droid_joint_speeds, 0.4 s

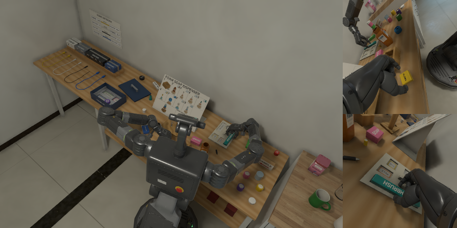R joints 81 32 -90 44 125 -66 -75, 605 -232 31, -4 0 -100, 24 97 0, 19, tips 14 23 124, 15 71 125, 7 43 71, -10 41 62, -22 39 56. L joints 84 73 -104 130 92 -41 -32, 306 185 46, 0 0 -100, -16 99 0, 36, tips 15 -11 124, 15 -82 125, 6 -43 74, -10 -40 66, -22 -39 60. Torso joints 275. Base. Camera -697 -170 1482, 65 22 -72, 39 -92 8

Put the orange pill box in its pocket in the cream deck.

[0.16, 0.25, 0.03, 0.46, -0.11, -0.05, 0.12, 0.80, 0.000, 0.000, 0.000, 0.000, 0.000, 0.000, 0.000, -0.001, 0.010, 0.000, 0.001, 0.006, 0.001, -0.001, 0.006, 0.00, 0.00, 0.00, 0.00, 0.00, 0.00, 0.00, 0.62, 0.000, 0.000, 0.000, 0.000, 0.000, 0.000, 0.000, 0.000, 0.000, 0.000, 0.000, 0.000, 0.000, 0.000, 0.000, 0.000, 0.000, 0.000, 0.000]
